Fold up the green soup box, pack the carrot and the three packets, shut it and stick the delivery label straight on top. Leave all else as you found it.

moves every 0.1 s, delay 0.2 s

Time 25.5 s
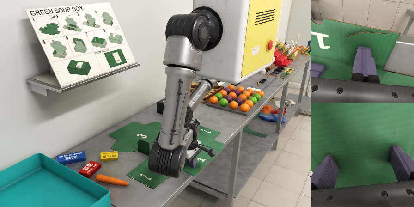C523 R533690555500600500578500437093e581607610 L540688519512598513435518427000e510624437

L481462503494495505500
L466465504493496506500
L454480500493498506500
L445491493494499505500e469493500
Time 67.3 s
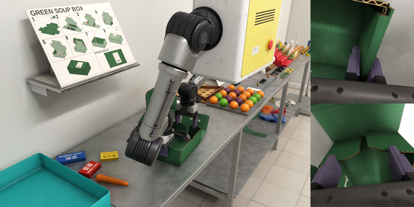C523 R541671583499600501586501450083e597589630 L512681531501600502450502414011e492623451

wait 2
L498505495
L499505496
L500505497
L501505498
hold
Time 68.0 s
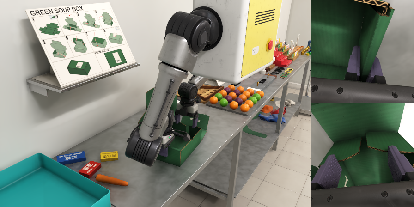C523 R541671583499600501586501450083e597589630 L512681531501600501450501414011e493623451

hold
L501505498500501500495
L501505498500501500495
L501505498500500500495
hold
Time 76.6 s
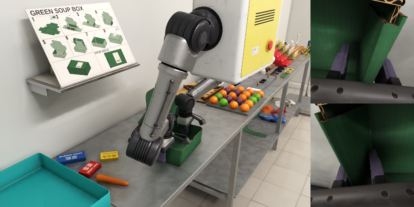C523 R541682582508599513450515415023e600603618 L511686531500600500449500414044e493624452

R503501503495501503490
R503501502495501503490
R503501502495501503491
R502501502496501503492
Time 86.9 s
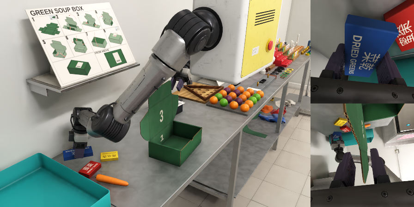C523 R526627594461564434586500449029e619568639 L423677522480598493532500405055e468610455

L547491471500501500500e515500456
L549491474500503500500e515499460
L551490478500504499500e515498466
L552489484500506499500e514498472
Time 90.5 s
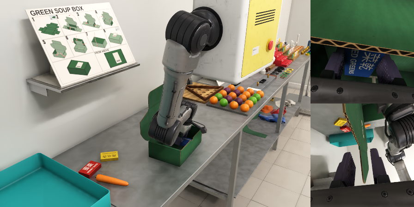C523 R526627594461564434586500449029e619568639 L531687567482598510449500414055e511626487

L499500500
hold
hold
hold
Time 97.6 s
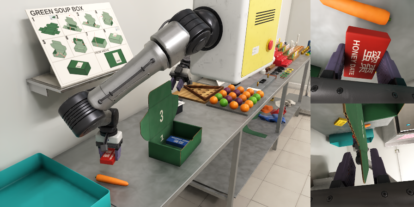C523 R526627594461564434586500449029e619568639 L460666505499600500402499518054e452585431

L550482500500483500500e507512502
L550486508500481500500
L548491517500478499500
L546496526500475499500
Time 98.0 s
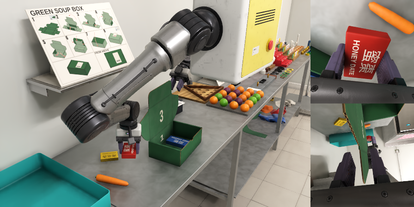C523 R526627594461564434586500449029e619568639 L483658504499600500400499491054e456590430

L541501533500474500500
L536505538500475500500
L532508542500475500500
L530510543500475500500
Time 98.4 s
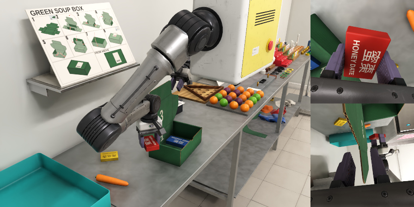C523 R526627594461564434586500449029e619568639 L501658517500600500410500456054e466606444

L529511544500476500500e533527542
L529511544500476500500e534523542
L528510545500476500500e537520540
L527510541500477500500e537516536
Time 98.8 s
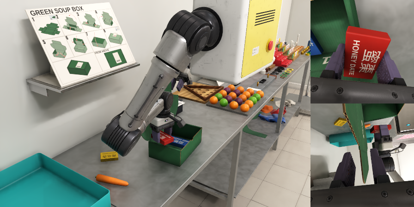C523 R526627594461564434586500449029e619568639 L513662536500600500432500427054e480618462

L517506525501486500500
L505502509501495500500
hold
hold
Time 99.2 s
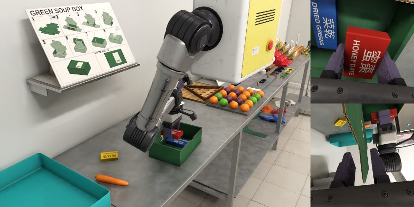C523 R526627595461564434586500449029e619568639 L521665548500600500449500414054e490622472

L500520500
L500541500500500500500
L501551499
L501548500
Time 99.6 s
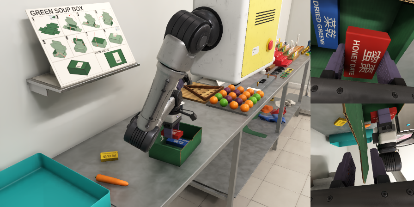C523 R526627594461564434586500449029e619568639 L520671548500600500449500414054e492623471

L500535500
L500520499500500500511e502501502
L500507500
hold
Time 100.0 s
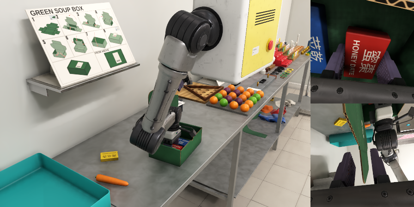C523 R526627594461564434586500449029e619568639 L520688548500600500450500414054e495625472

L500499500
hold
hold
L500478500
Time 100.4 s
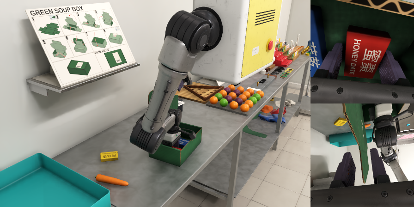C523 R526627594461564434586500449029e619568639 L520689548500600500449500414065e495624472

L500455500
L498445497e486495495
L497450489e485495492
L493466472e485495476
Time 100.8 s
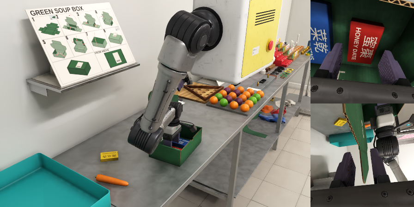C523 R526627594461564434586500449029e619568639 L520674547500600500450500414065e492623471

L490484456500500500503e484494459
L488495446e484491449
L487499445499500500505e485487447
L483500447499499500500e484483448
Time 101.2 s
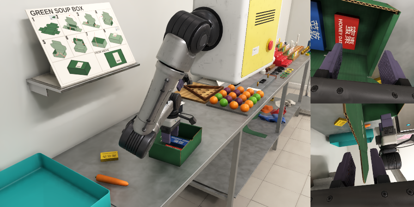C523 R526627594461564434586500449029e619568639 L517665531500600501449501414065e485621456

L478502451500498500500e483478450
L468505459500497500500
L459508469500496500504
L452511485500494500500
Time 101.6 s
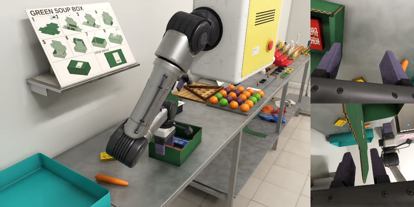C523 R526627594461564434586500449029e619568639 L508666511500600500452500412070e478612435

L449513496499493500500
L448513508500492500500
L448513514500492500500
L449513517500492500500e487497516
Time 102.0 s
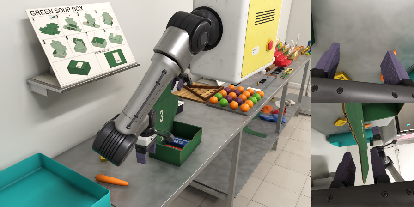C523 R526627594461564434586500449029e619568639 L486671507500600500461500408074e472605429

L450513519500492500503e488499520
L451511523500490501500e491502524
L454510527500488501504
L458506533500484500500
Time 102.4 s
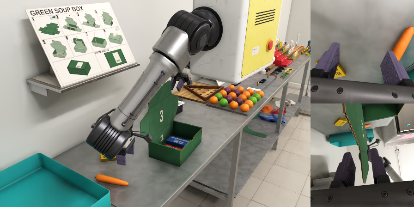C523 R526627594461564434586500449029e619568639 L465676515500600500473500404077e467605438

L463501538500480500500
L475494545500475500500
L487490546500474501500
L496492531500482501500
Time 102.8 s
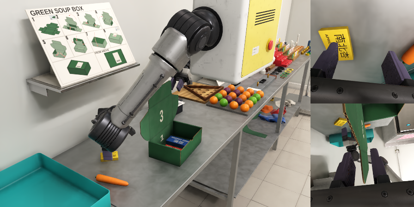C523 R526627594461564434586500449029e619568639 L449677531501600500501500400078e466608454

hold
hold
hold
L500512501500500500497
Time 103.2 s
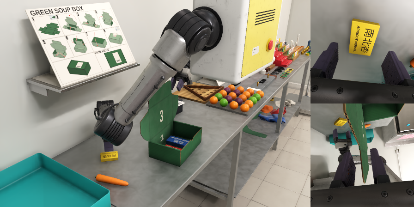C523 R526627594461564434586500449029e619568639 L448675538500600500517500402078e467610461

L500525500
L500530499
L500528499e505504508
L499522500501500500497
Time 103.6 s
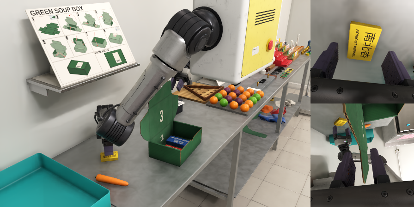C523 R526627594461564434586500449029e619568639 L448684539500600500517499402075e469612464

L500514500
L500507500500500500497
hold
L500500500500500501497
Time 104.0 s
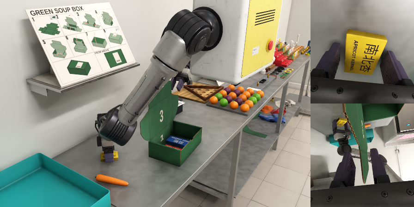C523 R526627594461564434586500449029e619568639 L448690538500600500517500402069e471613466

hold
L500500500500500500497
hold
L500499500500500500497
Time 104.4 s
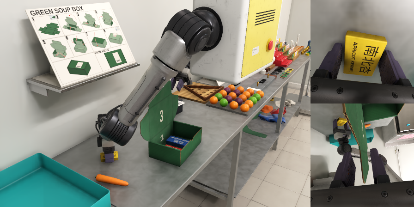C523 R526627594461564434586500449029e619568639 L448690538500600500517500402063e471613466

hold
L500500499500500500497
hold
L500500500500500500497
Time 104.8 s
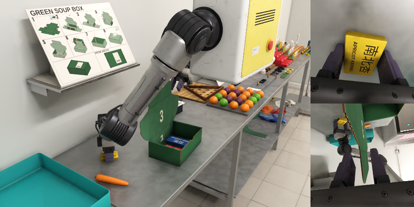C523 R526627594461564434586500449029e619568639 L448690538500600500517500402057e471613466

hold
L500500500500500500497
hold
L500500500500500500497
L500500500500500500497
L500500500500500500497
hold
L500500500500500500497
hold
L500497499
L503480491500499500500
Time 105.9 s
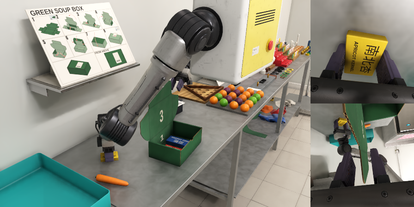C523 R526627594461564434586500449029e619568639 L448690538500600500517500402054e471613466

L506463481500498500500
L510464465500496500500
L514473454500495500500
L518479448500494500500e499486444
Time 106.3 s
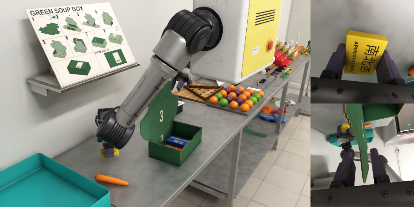C523 R526627594461564434586500449029e619568639 L451677528499600500521500402054e469610454

L519480448500494500500
L522479451500493500500
L528479456499492500500
L539480469499490500500
